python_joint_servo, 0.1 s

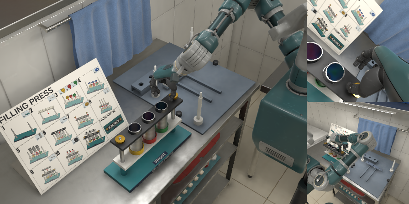R joints 121 18 -109 118 74 -70 96, 460 83 205, 0 0 -100, 99 16 0, 42, tips 19 16 125, 24 73 126, 7 74 125, -10 40 66, -21 40 59. Torso joints 638. Base. Camera -121 808 1036, 48 -55 -68, -76 -65 -1
arm.servo_j([2.109, 0.315, -1.895, 2.066, 1.284, -1.217, 1.682])
arm.gripper.move(0.042)
arm.move_thumb(0.019, 0.016, 0.125)
arm.move_index(0.024, 0.073, 0.126)
arm.move_middle(0.007, 0.074, 0.125)
arm.move_ring(-0.010, 0.040, 0.066)
arm.move_little(-0.021, 0.040, 0.059)
torso.move(0.638)
base.move(0.000, 0.000, 0.000)

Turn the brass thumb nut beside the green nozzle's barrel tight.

arm.servo_j([2.102, 0.348, -1.906, 2.054, 1.273, -1.204, 1.643])
arm.gripper.move(0.031)
arm.move_thumb(0.015, 0.027, 0.123)
arm.move_index(0.024, 0.074, 0.126)
arm.move_ring(-0.010, 0.040, 0.065)
arm.move_little(-0.021, 0.039, 0.059)
